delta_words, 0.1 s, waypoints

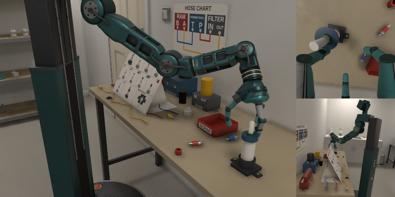R 330 404 788, 0 100 0, -17 0 99, 99, tips 0 -54 153, 52 30 152, -52 30 152. Base. Camera 527, -1 36 93, 100 2 0

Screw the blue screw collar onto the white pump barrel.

R left 30 near 34 tipaway 0 open 6t500491499i500501500m500500500 B500500500
